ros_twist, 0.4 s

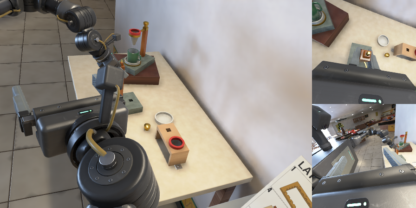R 339 -155 1314, -20 98 -7, 98 19 -5, 110. L 613 389 982, 68 5 -73, 8 -100 0, 22. Base. Camera 323 -519 1567, 36 71 -61, 92 -36 13

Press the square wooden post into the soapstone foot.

right_twist: {linear: {x: 0.000, y: 0.000, z: 0.000}, angular: {x: 0.00, y: 0.00, z: 0.00}}
right_gripper: {position: 0.110}
left_twist: {linear: {x: 0.100, y: 0.010, z: -0.001}, angular: {x: 0.00, y: 0.00, z: 0.00}}
left_gripper: {position: 0.010}
cmd_vel: {linear: {x: 0.000, y: 0.000}, angular: {z: 0.000}}
